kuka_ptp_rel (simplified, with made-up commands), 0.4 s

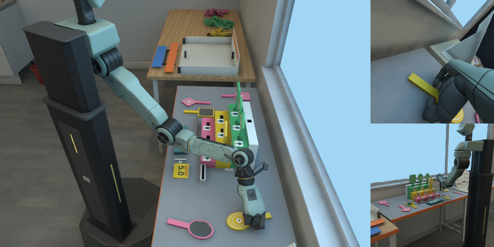R joints 90 46 54 -29 -73 49, -3 -763 -1, -3 -3 -100, -73 -68 4, 21, tips 22 29 129, 23 84 130, 8 52 89, -13 48 79. Torso joints 508. Base. Camera -670 -868 994, 66 41 -63, 52 -85 -1

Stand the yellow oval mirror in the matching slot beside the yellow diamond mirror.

PTP_REL {A1 -0.01, A2 0.13, A3 -0.75, A4 -0.10, A5 0.51, A6 0.31}
GRIP(17.2)
SET_thumb({thumb_x -0.3, thumb_y 3.8, thumb_z -0.4})
SET_index({index_x -0.1, index_y -3.1, index_z 0.4})
